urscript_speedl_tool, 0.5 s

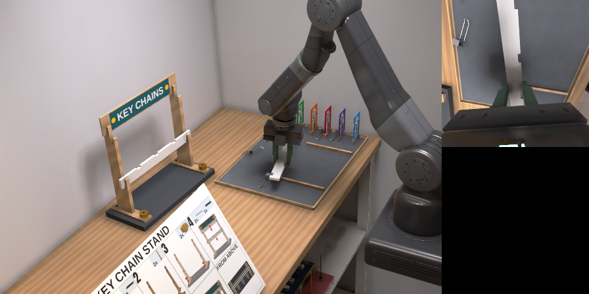R 101 1041 1661, -7 100 4, 95 8 -31, 29. Base. Camera 1107, -4 51 86, 100 8 0

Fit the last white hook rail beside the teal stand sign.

speedl(in_tool([-0.017, -0.080, -0.072, 0.50, 0.29, -1.06]), a=5)
rq_move(211)
set_base([0.000, 0.000, 0.000])
